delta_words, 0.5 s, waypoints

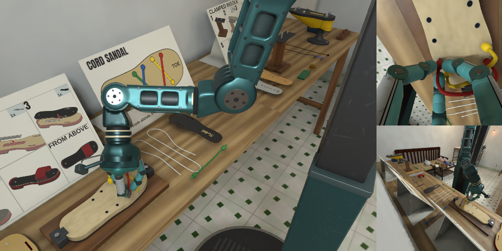R -166 592 491, 0 100 0, 0 0 100, 10, tips 0 -13 152, 12 7 152, -11 6 153. Base. Camera 669, -1 62 79, 100 1 0

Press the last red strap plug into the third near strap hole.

R right 1 away 1 close 10t500508500i493496500m508496500 B500500500
